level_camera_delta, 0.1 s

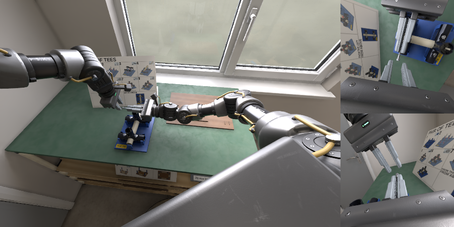R -207 515 455, -99 0 11, 11 0 99, 4. L -251 489 454, 3 97 26, -11 26 -96, 24. Base. Camera 656, 0 77 63, 100 0 0

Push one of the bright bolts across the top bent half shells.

R499500500500500500496 L502513503
